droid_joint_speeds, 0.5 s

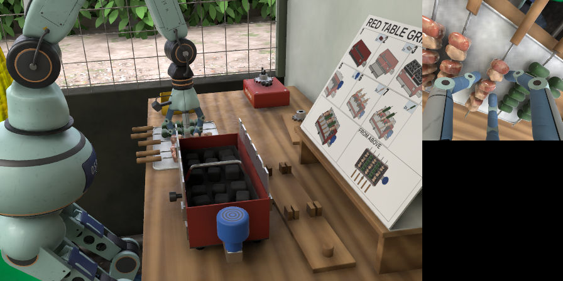R joints -10 22 132 -5 17 -76, 323 61 25, -1 0 -100, 0 100 0, 50, tips 0 -33 146, 29 16 147, -29 17 147. Torso joints 252. Base. Camera 279 -1024 507, 10 90 -42, 99 -13 -5

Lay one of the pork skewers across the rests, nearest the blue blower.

[0.00, 0.00, 0.00, 0.00, 0.00, 0.00, 0.76, 0.000, 0.014, -0.001, -0.015, -0.008, -0.003, 0.017, -0.010, -0.002, 0.000, 0.000, 0.000, 0.000]
